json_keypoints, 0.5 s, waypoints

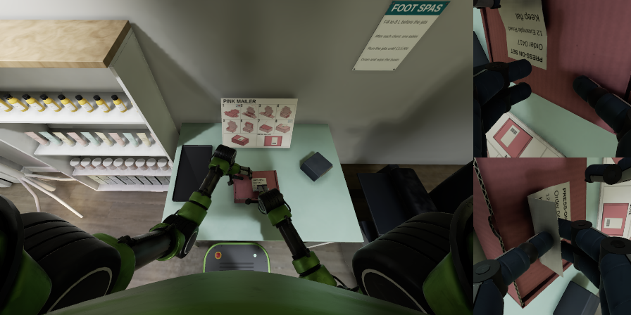R 407 -119 117, 73 3 -68, 68 2 73, 0, tips 0 -7 145, 12 7 148, -12 9 147. L 483 -44 106, -2 -64 -76, 4 76 -64, 37, tips 0 28 146, 12 -26 146, -12 -26 146. Base. Head 0 60. Camera 95 -1 976, 50 0 -87, 0 -100 0
{"right": {"points": [320.0, -122.5, 199.5, 400.6, -119.2, 110.0, 414.2, -118.7, 124.6], "thumb": [0.0, -7.5, 145.0], "index": [11.5, 7.4, 147.7], "middle": [-11.5, 8.5, 146.9]}, "left": {"points": [485.4, 33.1, 198.0, 484.1, -22.5, 87.9, 481.8, -65.9, 124.6], "thumb": [0.0, 27.7, 145.5], "index": [11.5, -26.4, 146.5], "middle": [-11.5, -26.2, 146.1]}, "base": [0.0, 0.0, 0.000], "head": [0.001, 1.047]}

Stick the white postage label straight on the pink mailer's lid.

{"right": {"points": [308.7, -122.6, 196.1, 389.6, -118.5, 107.0, 403.3, -117.9, 121.7], "thumb": [0.0, 22.4, 125.6], "index": [11.5, -19.8, 131.8], "middle": [-11.5, -17.5, 132.1]}, "left": {"points": [484.2, 34.1, 181.5, 482.1, -12.9, 64.1, 479.5, -73.7, 115.5], "thumb": [0.0, 50.0, 147.2], "index": [11.5, -26.5, 146.4], "middle": [-11.5, -26.3, 146.0]}, "base": [0.2, -0.1, 0.000]}
